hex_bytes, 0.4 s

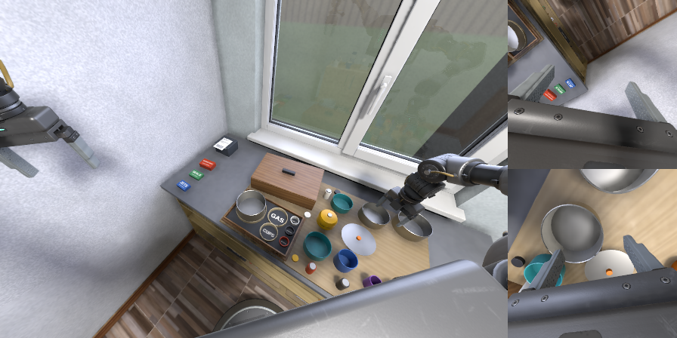R 582 659 365, 0 100 0, 37 0 -93, 91. L -414 258 257, 0 100 0, -98 0 -22, 110. Base. Camera 780, 0 72 69, 100 0 0

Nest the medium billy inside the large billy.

C07A428808008008002C7800800800800800800000800800800
